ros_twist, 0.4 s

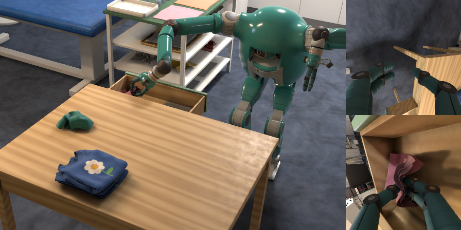R 626 -526 728, 10 -69 -72, 0 72 -69, 0, tips 0 -10 147, 12 6 147, -12 6 147. L 514 292 925, 42 0 -91, 91 -1 42, 35, tips 0 27 146, 12 -26 147, -12 -25 147. Base. Camera 2443 573 1978, -75 -36 -55, -45 89 2

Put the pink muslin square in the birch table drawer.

right_twist: {linear: {x: 0.004, y: 0.047, z: -0.052}, angular: {x: -0.16, y: 0.06, z: -0.06}}
right_gripper: {position: 0.000}
right_thumb: {thumb_x: 0.000, thumb_y: 0.000, thumb_z: 0.000}
right_index: {index_x: 0.000, index_y: 0.000, index_z: 0.000}
right_middle: {middle_x: 0.000, middle_y: 0.000, middle_z: 0.000}
left_twist: {linear: {x: 0.000, y: 0.000, z: 0.000}, angular: {x: 0.00, y: 0.00, z: 0.00}}
left_gripper: {position: 0.035}
left_thumb: {thumb_x: 0.000, thumb_y: 0.000, thumb_z: 0.000}
left_index: {index_x: 0.000, index_y: 0.000, index_z: 0.000}
left_middle: {middle_x: 0.000, middle_y: 0.000, middle_z: 0.000}
cmd_vel: {linear: {x: 0.000, y: 0.000}, angular: {z: 0.000}}
